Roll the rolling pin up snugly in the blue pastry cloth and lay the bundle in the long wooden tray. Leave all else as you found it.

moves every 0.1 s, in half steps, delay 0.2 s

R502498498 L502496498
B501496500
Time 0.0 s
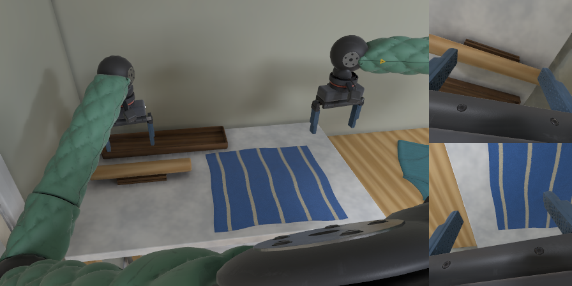C535 R581626443500600500402500478110e701566403 L437633438500600500402500478110e418621320

B505487500
R504498499 L504496499 B509475500
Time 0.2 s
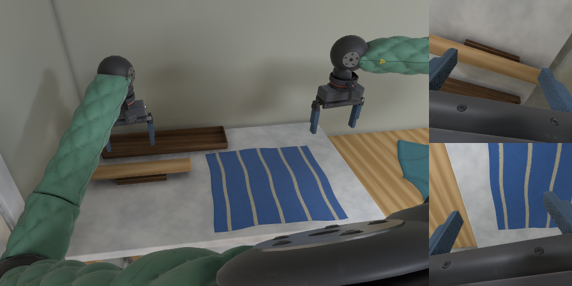C535 R581626443500600500402500478110e701566403 L437633438500600500402500478110e418621320

B514463500
B517454500
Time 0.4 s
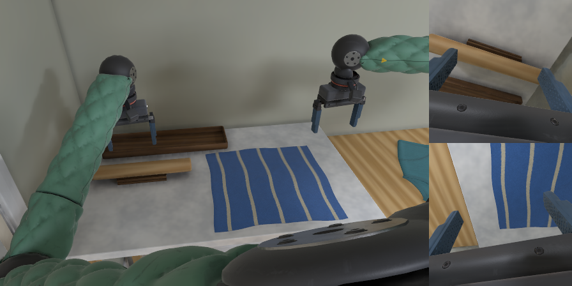C535 R583626445501600500402501478110e703566405 L439633440501600500402500478110e420621322

B519447500
B520445500
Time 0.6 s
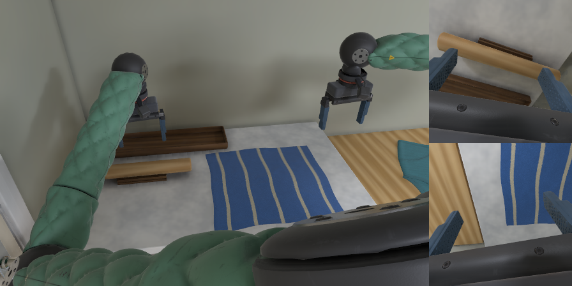C535 R591626450500600500402500478110e710566408 L447633445500600500402500478110e427621326

B520447499
B517452499
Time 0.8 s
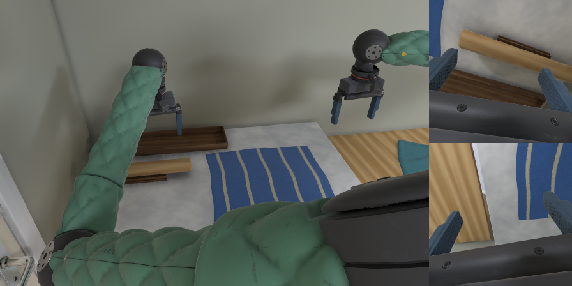C535 R602627457500600500402500478110e720566414 L459633452500600500402500478110e437621333

B514461499
B510471500
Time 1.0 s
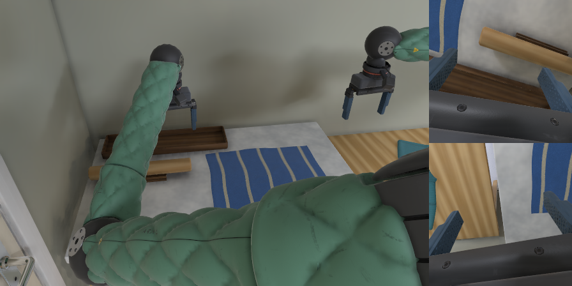C535 R612626463500600500402500479110e729566421 L468633458500600499402500478110e446621338

B505486499
hold
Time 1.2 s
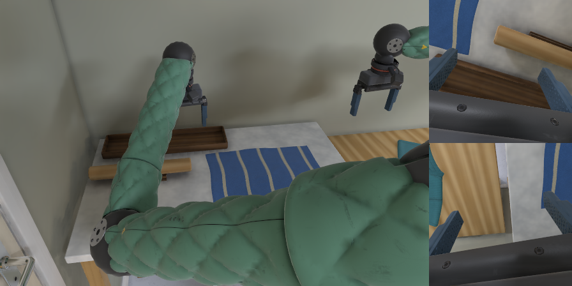C535 R619626467500600500402500479110e737566426 L475633462500600500402500478110e454621343

hold
hold
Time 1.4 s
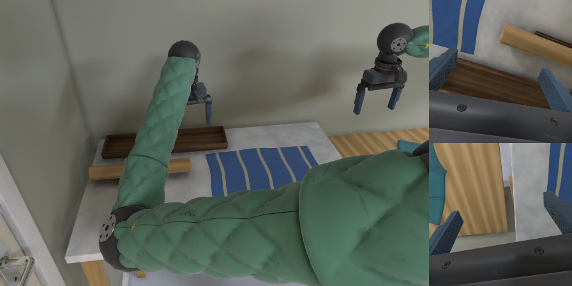C535 R621626468500600500402500479110e740566428 L477633464500600500402500479110e457621345

hold
hold
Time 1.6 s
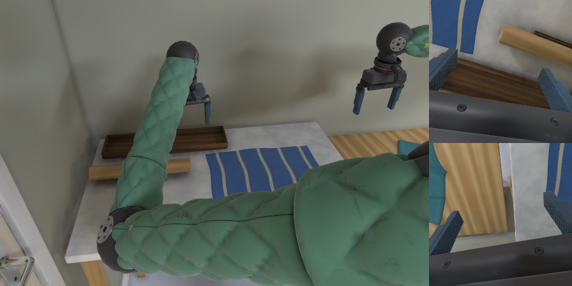C535 R620626468500600500402500479110e740566428 L476633463500600500402500479110e457621345

hold
hold
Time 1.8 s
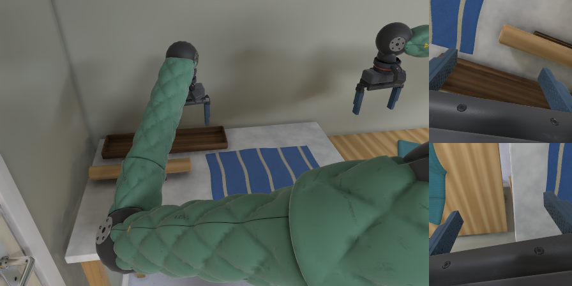C535 R620626468500600500402500479110e740566428 L476633463500600500402500479110e457621346

hold
hold
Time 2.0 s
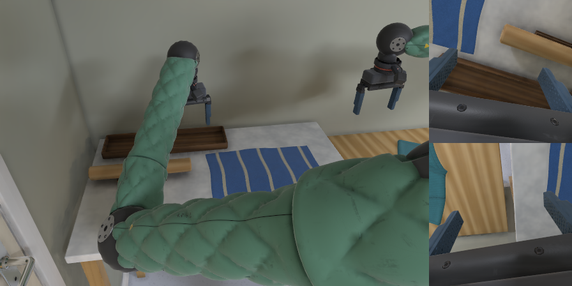C535 R620626468500600500402500479110e740566428 L477633464500600500402500479110e457621346

R485510477500516500460 L483508495500522500470e476468500
R470526457500534500460 L464520494500544500500e445436487
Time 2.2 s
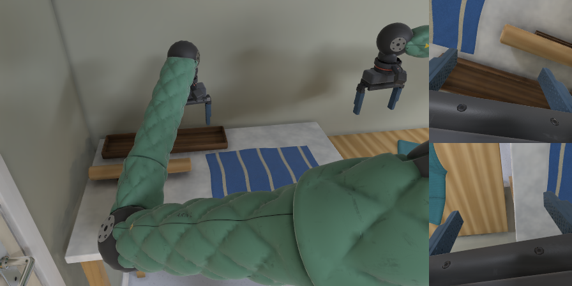C535 R620626468500600500402500479110e740566428 L477633463500600500402500479110e457621346

R456542434500552500460 L449526490500556500500e440430480
R447546425500562500460 L447528489500558498500e462454484
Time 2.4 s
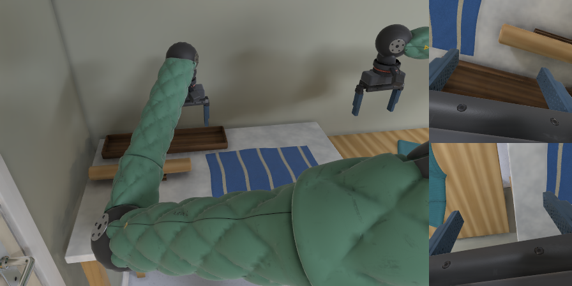C535 R618628465500600500401500486097e740566428 L474635463500600500401500489095e455619345

R443554414500568500460 L447528489500562498500
R443554416500570500464 L449528492502560500500
